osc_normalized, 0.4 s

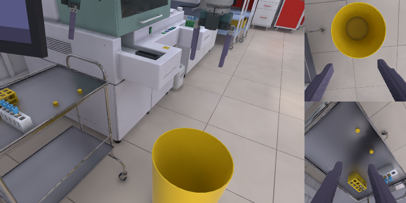R 421 -398 1010, 18 -17 -97, 68 73 0, 46. L 342 103 1008, 0 0 -100, 0 100 0, 80. Camera 937 233 1250, -72 -38 -58, -49 87 5

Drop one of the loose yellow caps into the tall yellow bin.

[0.000, 0.000, -0.244, 0.000, 0.000, 0.000, -0.15, -0.002, 0.001, -0.242, 0.000, 0.000, 0.000, -1.00]
